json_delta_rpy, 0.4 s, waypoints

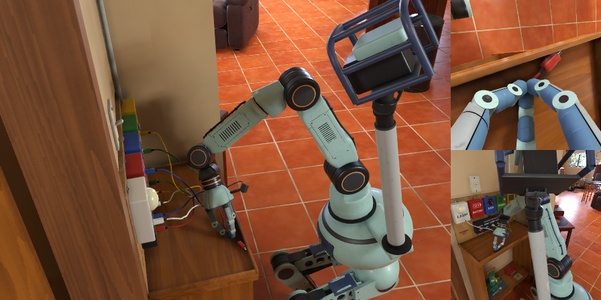R 414 114 18, -20 51 -84, 67 69 26, 0, tips 0 -6 149, 7 4 150, -5 4 149. Base. Camera 589 1074 966, -15 -82 -55, -98 21 -5

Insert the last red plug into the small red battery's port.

{"arm": {"position": {"x": 17.1, "y": 9.5, "z": -2.5}, "rotation": {"roll": -0.2, "pitch": -0.3, "yaw": -17.1}, "grip": 0.09, "thumb": {"thumb_x": 0.0, "thumb_y": 16.1, "thumb_z": -9.1}, "index": {"index_x": -21.1, "index_y": -12.1, "index_z": -14.1}, "middle": {"middle_x": 19.0, "middle_y": -11.9, "middle_z": -14.1}}, "base": {"forward": 0.1, "left": 0.0, "turn_left": 0.0}}
